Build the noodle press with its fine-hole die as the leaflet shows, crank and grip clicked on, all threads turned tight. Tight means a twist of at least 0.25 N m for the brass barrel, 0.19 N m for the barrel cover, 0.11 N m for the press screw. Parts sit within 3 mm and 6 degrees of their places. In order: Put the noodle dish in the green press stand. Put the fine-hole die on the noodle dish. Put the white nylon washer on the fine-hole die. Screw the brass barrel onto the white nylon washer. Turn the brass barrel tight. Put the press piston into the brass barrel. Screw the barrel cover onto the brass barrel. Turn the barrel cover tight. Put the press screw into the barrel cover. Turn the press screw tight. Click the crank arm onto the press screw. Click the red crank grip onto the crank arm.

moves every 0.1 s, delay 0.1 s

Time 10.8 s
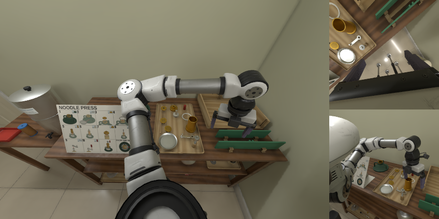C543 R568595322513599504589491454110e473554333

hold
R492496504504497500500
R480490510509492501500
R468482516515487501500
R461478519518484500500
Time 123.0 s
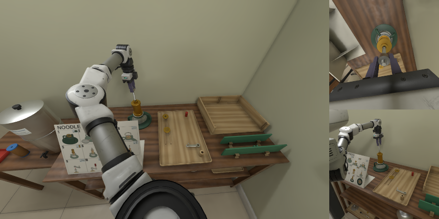C543 R448598404500600500510500599029e445548315

R500507500500504500500
R500505500500523500500
R500503499500543500500
R500503499500555500500
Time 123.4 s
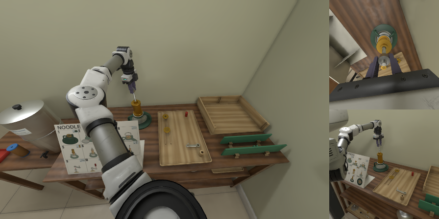C543 R448600405500600500539500592029e444549315

R500503500500558501500
R500503500500559501500
R500503500500559500500
R500503500500559500500
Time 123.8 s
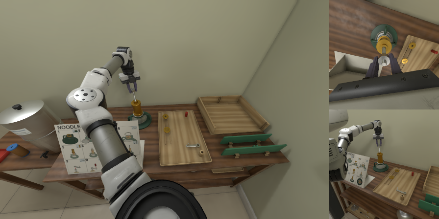C543 R448600405500600500594500535029e444551315

R501503500500558500500
R501504500500558500500
R501504500500559501500
R501504500500559501500
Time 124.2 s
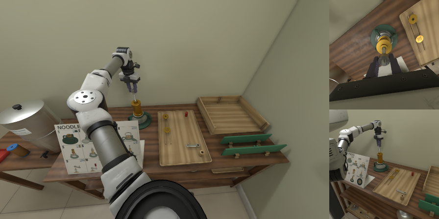C543 R448600405500600500594500465029e443552316

R501504500500559500500
R501504500500558500500
R502504500500558500500
R502504500500559500500
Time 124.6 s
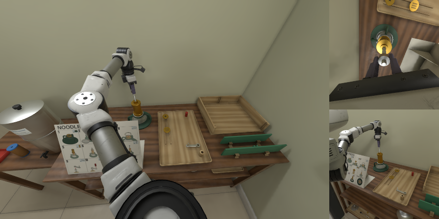C543 R448601405500600500539500408029e443554316

R502504499500559501500
R502504499500559501500
R502504499499559500500
R502504499499559500500
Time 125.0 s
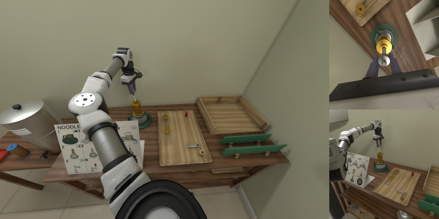C543 R448601405500600501450500414029e443555316

R502504499499559500500
R502504498499559500500
R502504498499555500500
R501504498499536500500
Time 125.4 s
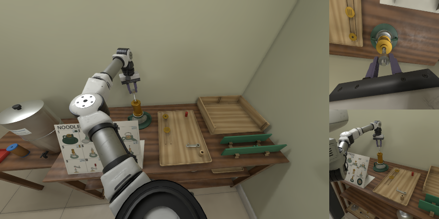C543 R448601405500600501403500476029e442557316

R501503498
hold
hold
R501504498499501500511
hold
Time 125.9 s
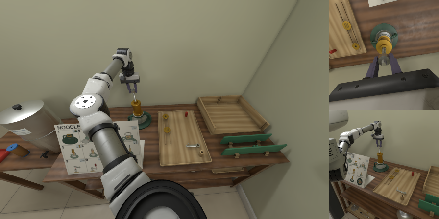C543 R448601405500600501401500489029e442557316

hold
hold
hold
hold
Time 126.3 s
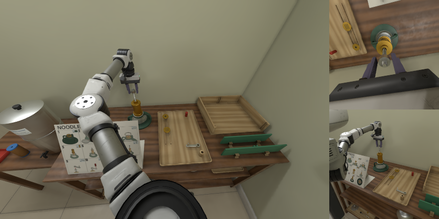C543 R448602404500600500401500489040e442557316

R500499500500487500500
R500499500500465500500
R500499500500449500500
R500500500500443500500
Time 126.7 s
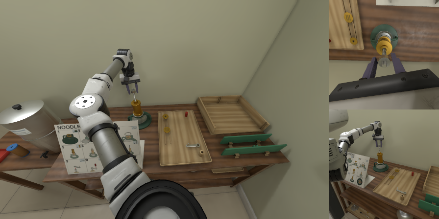C543 R448602404500600500413500451040e442557316

R501500501500442500500
R500499501500441500500
R500499500500441500500
R500499500500441500500
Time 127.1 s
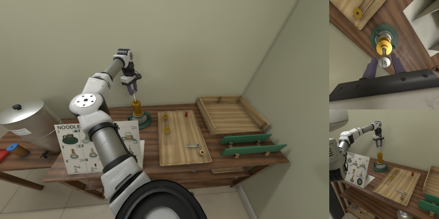C543 R448602405500600500468500405040e443556316

R500500500500442500500
R500500500500442500500
R500500500500442500500
R500499500500441500500
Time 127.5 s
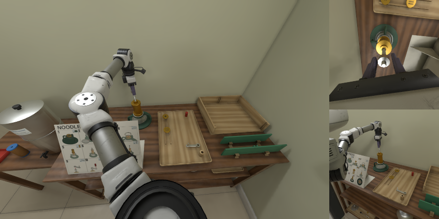C543 R448602405500600500556500417040e443554316

R500499501501441500500
R500500501501442500500
R500500500500442500500
R500500500500441500500
